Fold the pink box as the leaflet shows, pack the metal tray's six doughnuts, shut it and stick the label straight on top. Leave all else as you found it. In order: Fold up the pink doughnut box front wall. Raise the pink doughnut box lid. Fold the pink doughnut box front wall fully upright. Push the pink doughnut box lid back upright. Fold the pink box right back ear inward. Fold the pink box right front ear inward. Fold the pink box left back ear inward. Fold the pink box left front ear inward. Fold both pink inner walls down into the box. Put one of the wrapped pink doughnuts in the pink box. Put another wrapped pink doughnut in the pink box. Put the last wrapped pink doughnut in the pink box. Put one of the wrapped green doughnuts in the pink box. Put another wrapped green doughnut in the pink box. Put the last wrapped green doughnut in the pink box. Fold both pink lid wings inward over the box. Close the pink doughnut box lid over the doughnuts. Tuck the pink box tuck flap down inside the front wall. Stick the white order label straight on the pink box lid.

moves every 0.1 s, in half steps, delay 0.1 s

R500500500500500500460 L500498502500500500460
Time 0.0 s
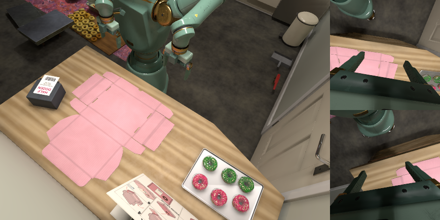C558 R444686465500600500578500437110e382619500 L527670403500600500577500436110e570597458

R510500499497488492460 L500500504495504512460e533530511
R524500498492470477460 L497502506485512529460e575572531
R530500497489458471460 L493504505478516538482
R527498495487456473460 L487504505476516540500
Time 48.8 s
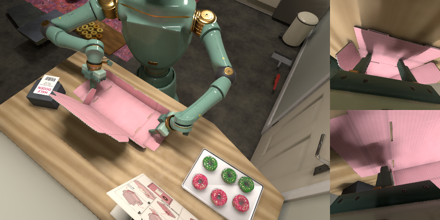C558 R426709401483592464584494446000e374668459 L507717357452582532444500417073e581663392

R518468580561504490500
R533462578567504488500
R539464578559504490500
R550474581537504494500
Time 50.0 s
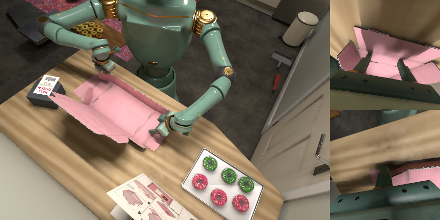C558 R437710425493598518582516446000e378659449 L507717357452582532444500417073e581663392

R513500429
R534500435
R547500446
R554502463498500500500
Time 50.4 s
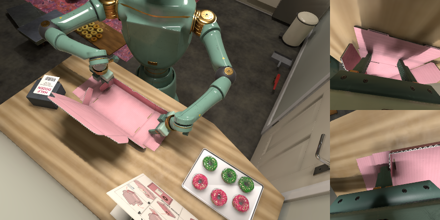C558 R440710412493598518583516446000e383659441 L507717357452582532444500417073e581663392

R548500477
R505500492e504508496
R457500508
R425500523
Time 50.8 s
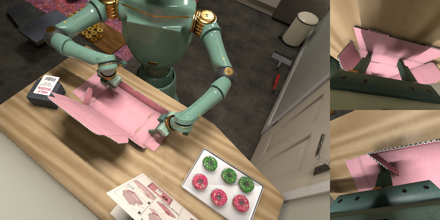C558 R447710407492598517582516446000e390659434 L507717357452581532444500417073e581663392

R415500532
R422498533
R435496526500494500540 L498514502
R452492513496472496540e473508548 L498498502
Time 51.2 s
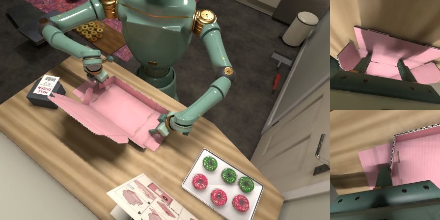C558 R429709414493598517583515446000e376658451 L507717357452582532444500417073e581663392

R470490503495450493540e480516536 L498476502
R480490500493444493540 L498446502
R486492501493448493540 L500428500500498500500
R490494501493452493521 L498432496502490500500
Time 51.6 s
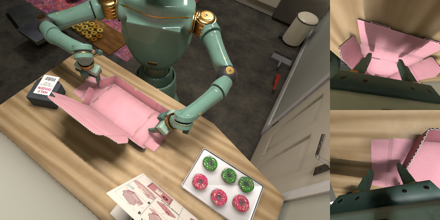C558 R423707414493599510596509474079e373660457 L506711357452582532444500417073e582660392

R490496501493452493500 L499446486502476498500
R490496499493452493500 L499460472504462498500e514468503
R492496499493454493500 L494470461506452499500
R492496501495454493500 L488476455506448499500
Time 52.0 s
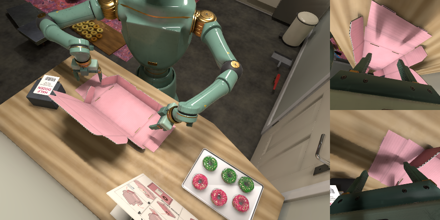C558 R421706414496600502599504511100e371663462 L506699354448582524460502408073e585652392

R490496499495454493500 L487480450504448498460
R490498499493454493500 L483482446504448500460
R492500501493452493500e493516527 L479484446506446501460
R492500501493452493500e495516526 L477486446506446499460
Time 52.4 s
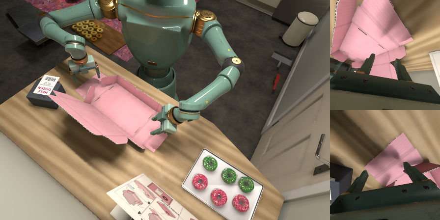C558 R418705414501600497589500545100e370664468 L503694342443582506499506400040e584648392

R492502501493454493500 L473490443504446498500
R494510501493454493500 L469492443504448500500
R494520501493458493500 L469496445506448501500e448476493
R496536500496474496500 L469500447506446499500
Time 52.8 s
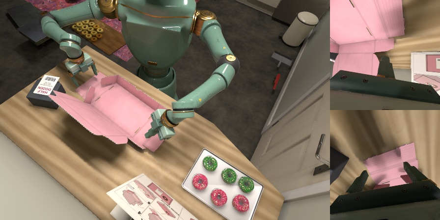C558 R417706414508599493567500574100e369667473 L497692330445582486539511409000e576644391

R500548502498490498500 L469504451504448498500
R502542502 L475518463504458500500
R500530502 L486528477502468500500
R500522500 L495534489500482500500
